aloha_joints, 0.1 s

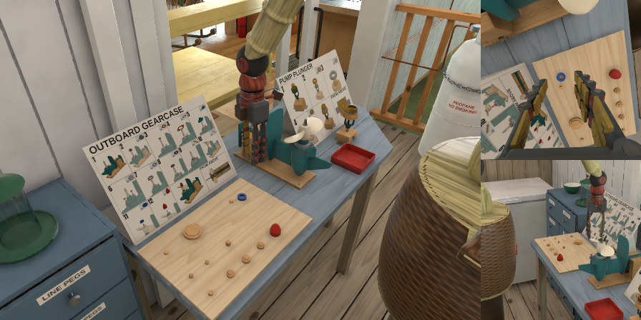R joints -16 33 36 82 -1 30 -70, 595 158 177, -1 -1 -100, -100 5 1, 49. Torso joints 414. Base. Camera -74 652 764, 67 -45 -60, -56 -83 0
[-0.277, 0.571, 0.624, 1.433, -0.020, 0.521, -1.230, 0.37, 0.414, 0.000, 0.000, 0.000]

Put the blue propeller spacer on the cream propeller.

[-0.309, 0.673, 0.642, 1.366, -0.006, 0.454, -1.138, 0.37, 0.414, 0.000, 0.000, 0.000]
